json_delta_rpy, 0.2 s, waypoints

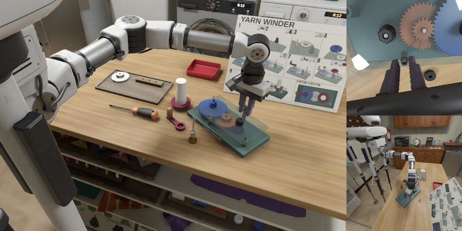R 687 -400 892, 1 0 -100, 37 93 0, 17. Base. Camera -60 -451 1470, 71 29 -64, 37 -93 -1

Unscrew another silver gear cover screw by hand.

{"arm": {"position": {"x": 0.0, "y": 0.3, "z": -0.1}, "rotation": {"roll": 0.0, "pitch": 0.0, "yaw": -0.4}, "grip": 0.07}, "base": {"forward": -0.1, "left": -0.1, "turn_left": 0.0}}
